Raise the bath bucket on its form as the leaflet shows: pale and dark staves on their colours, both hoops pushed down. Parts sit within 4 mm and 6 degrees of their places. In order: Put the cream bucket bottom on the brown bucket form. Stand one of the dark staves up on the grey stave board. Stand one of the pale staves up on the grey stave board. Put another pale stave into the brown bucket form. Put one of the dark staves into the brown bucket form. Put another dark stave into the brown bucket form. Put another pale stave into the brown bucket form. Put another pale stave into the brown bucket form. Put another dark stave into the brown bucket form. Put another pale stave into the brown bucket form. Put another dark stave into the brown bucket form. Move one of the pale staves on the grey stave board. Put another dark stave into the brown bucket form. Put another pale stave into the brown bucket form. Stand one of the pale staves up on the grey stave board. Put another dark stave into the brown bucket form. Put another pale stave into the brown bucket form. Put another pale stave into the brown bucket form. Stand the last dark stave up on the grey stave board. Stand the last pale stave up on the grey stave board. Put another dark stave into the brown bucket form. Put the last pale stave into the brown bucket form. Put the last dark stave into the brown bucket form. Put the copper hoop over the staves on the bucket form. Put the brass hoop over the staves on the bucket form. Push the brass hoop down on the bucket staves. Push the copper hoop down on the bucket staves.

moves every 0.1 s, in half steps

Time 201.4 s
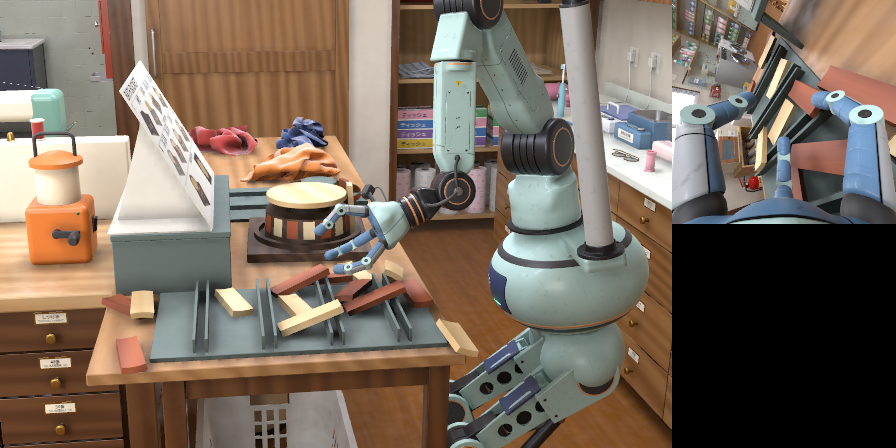C518 R497634639411541482540591509071t500456646i538522646m462522647e561526675

R500454500
R500462500
R500474502
R500486500
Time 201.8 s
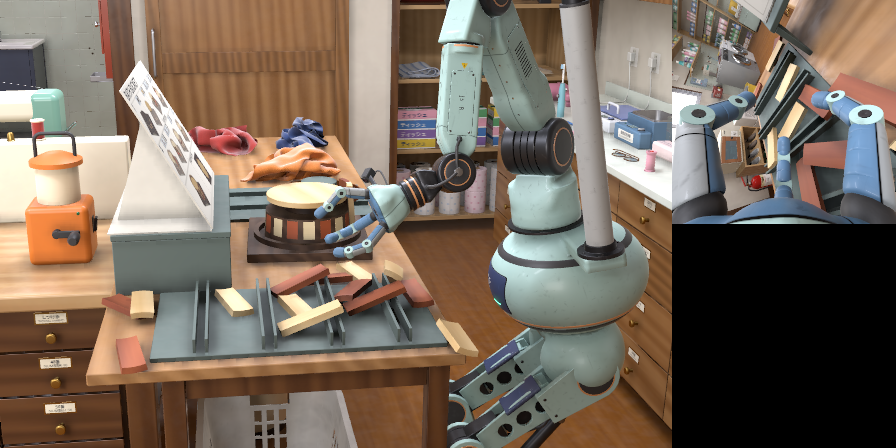C518 R497626639411541482540591509071t500456646i538522646m462522647e566520682

hold
hold
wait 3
B500501500
B500504500
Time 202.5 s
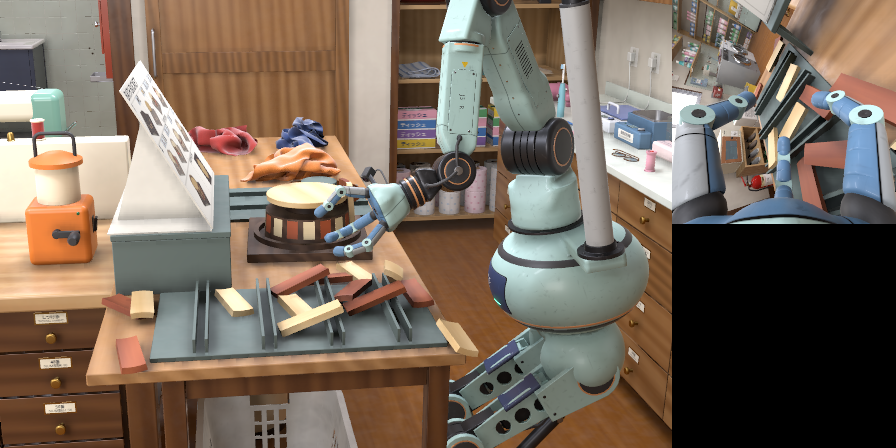C518 R497626638411541482540591509071t500456646i538522646m462522647e566520681

B499507500
R500500498 B499511500
B499514500
B499518500
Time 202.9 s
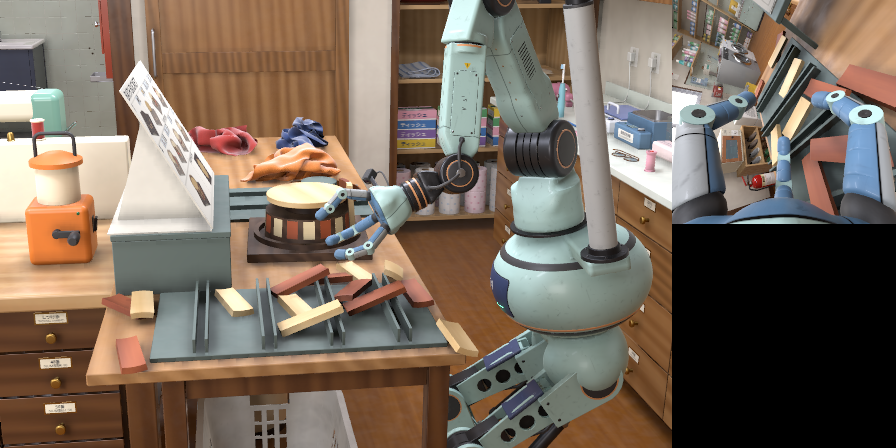C518 R498626633411541482540591509071t500456646i538522646m462522647e567520678

B498521500
B498525501
B497528501
B497530500
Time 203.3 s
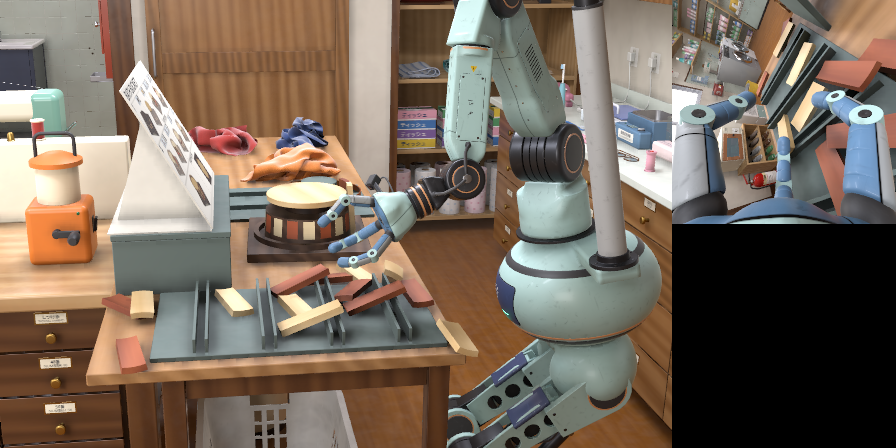C518 R499626622411541482540591509071t500456646i538522646m462522647e568520667

B497532500
B497534500
B497535500
B497537500
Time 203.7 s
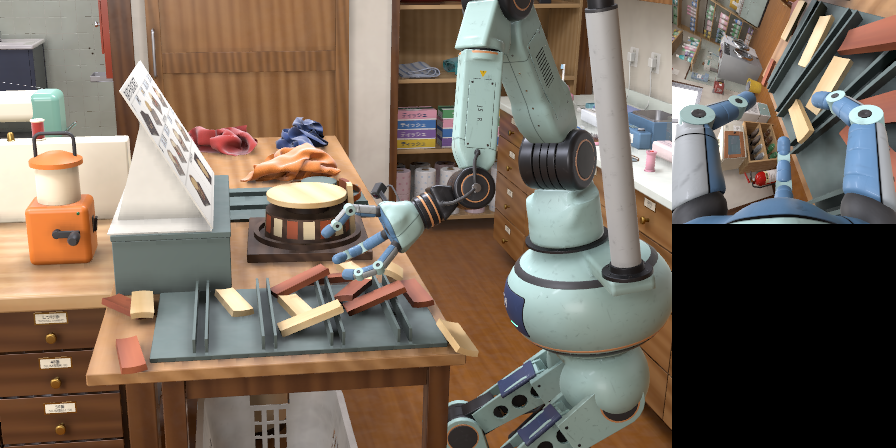C518 R501626607411541482540591509071t500456646i538522646m462522647e570520653

B497538501
B497538501
B497538500
B497539500
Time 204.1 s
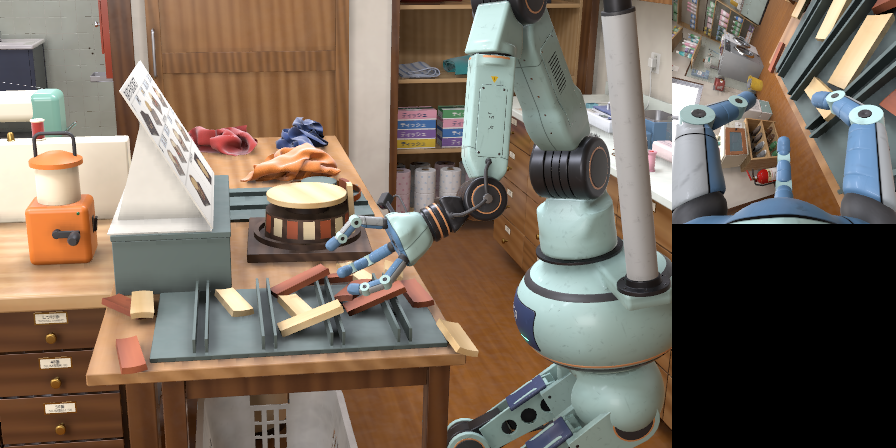C518 R503626591411541481540591509071t500456646i538522646m462522647e572520636

B496539501
B496538501
B497536500
B498534500
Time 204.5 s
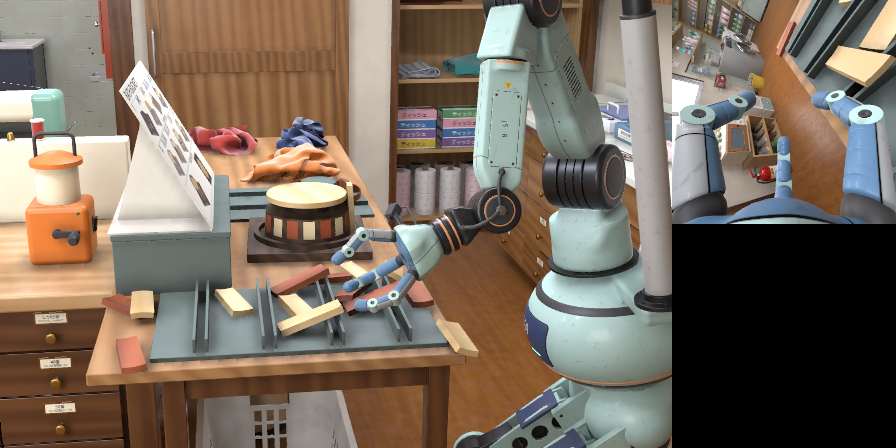C518 R506626574411541481540591509071t500456646i538522646m462522647e574520620

B497532500
B497531500
B497529500
B498525501
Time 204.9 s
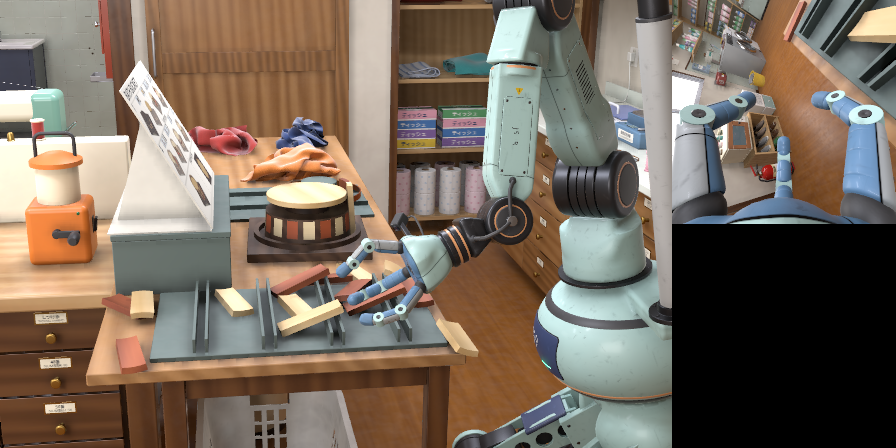C518 R507626561411541481540591509071t500456646i538522646m462522647e576520606

B498522501
B499519500
B499516500
B499513500
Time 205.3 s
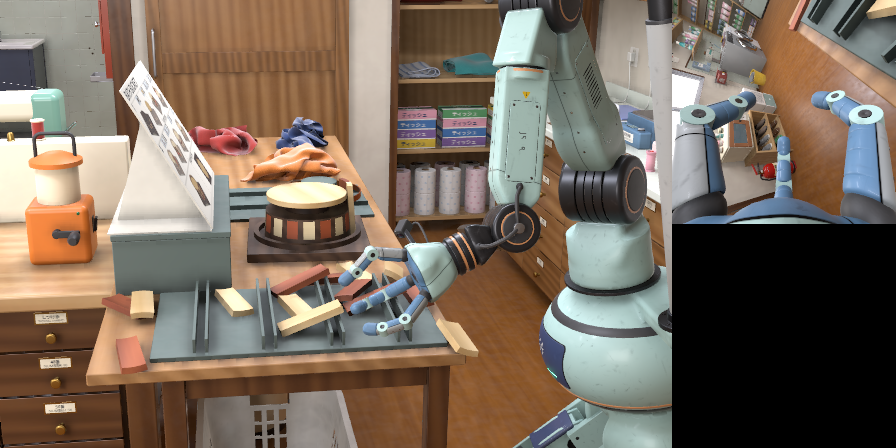C518 R508626553411541481540591509071t500456646i538522646m462522647e577520598

B499509500
B499505500
hold
hold
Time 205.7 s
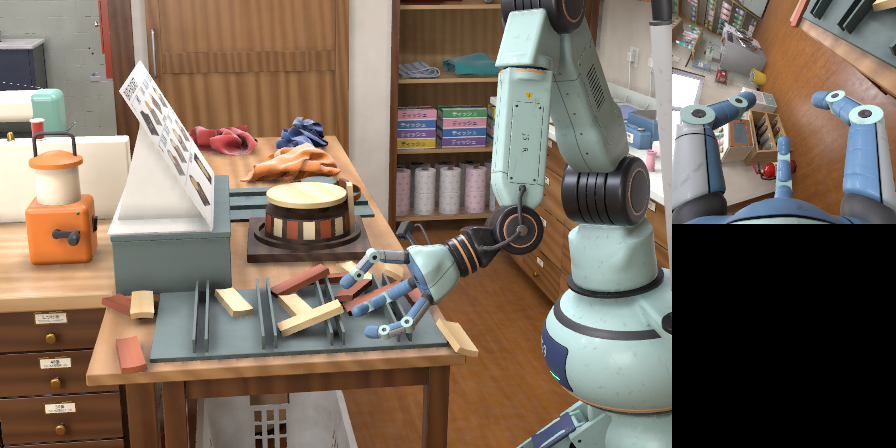C518 R509626551411541481540591509071t500456646i538522646m462522647e577520595

hold
hold
hold
R498498509500516498500t500505500i496498500m504498500
R496496519499536496500
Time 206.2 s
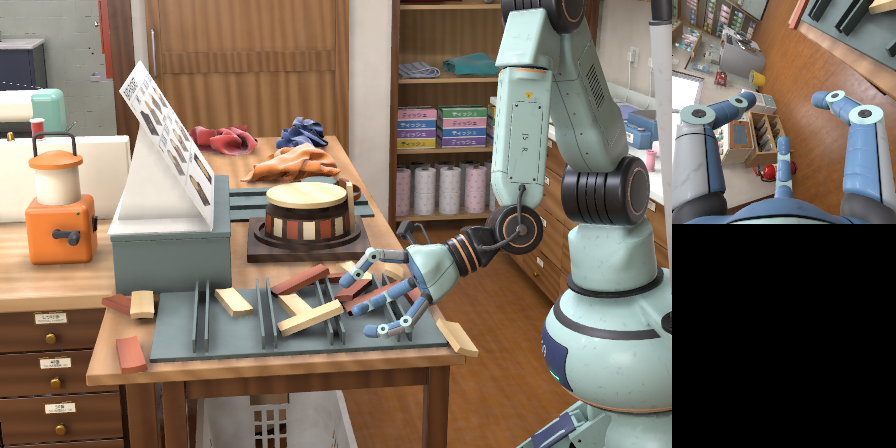C518 R508626552410542485541591507070t500457646i537521646m462521647e577520595

R495492527499554494500t500505500i496498500m504498500
R494492534499568494500t500501500i499499500m502499500
R493492538498576492500t500507499i491494498m510494498
R492492540497578493500t500502500i498499500m502499500
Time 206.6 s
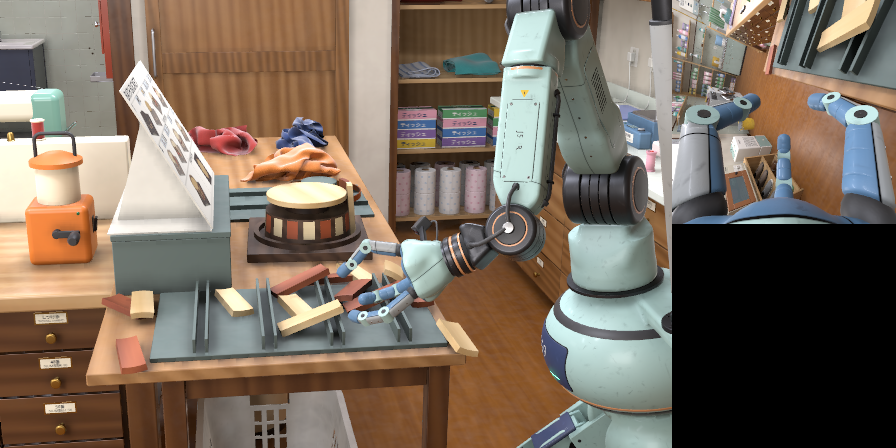C518 R507624561415546526543589486059t500463646i532519646m468519646e577523589

R492492540497576493500t500508499i490495498m509495498
R492492540497576493500t500498501i502502501m497502501
R490492543495576495500
R488492543495576497500
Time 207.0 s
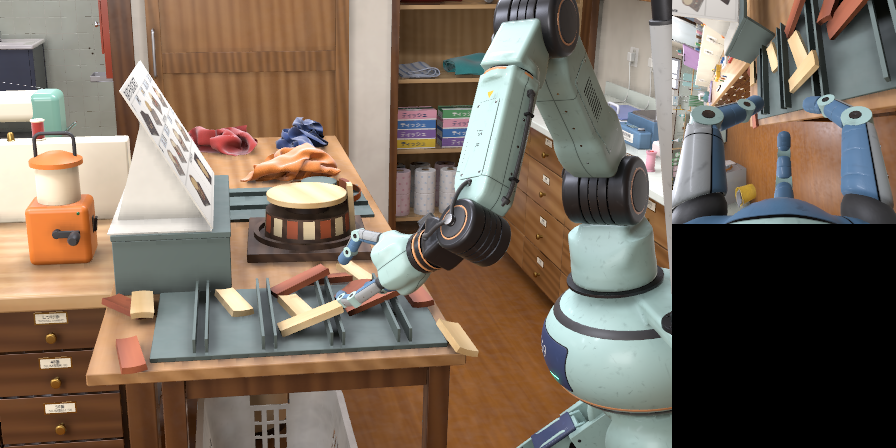C518 R506622571443551565532586461054t500465647i529517646m470517646e572528583

R486492545493578497500m498501500
R486494545493576497500i501500500
R486496545494574499500
R488498545494572499500
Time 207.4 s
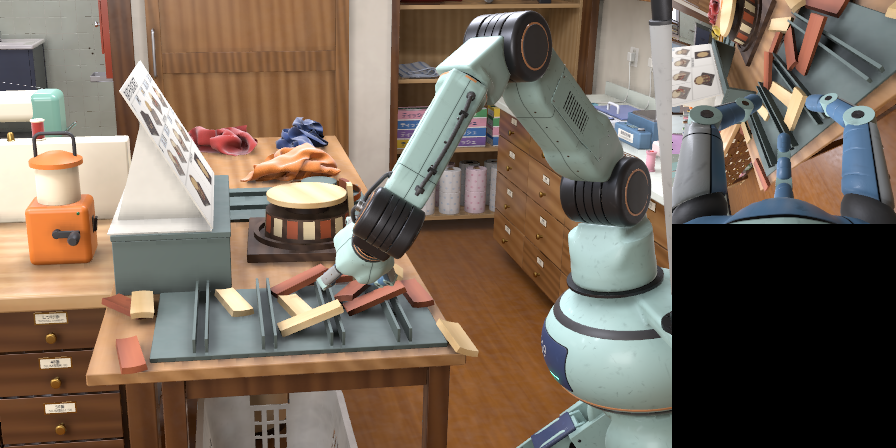C518 R505621581488555583506583445057t500463647i531518647m468518646e561537582

R487500547494574501500
R487500549494574501500
R487500549494574503500
R489500549494572503500
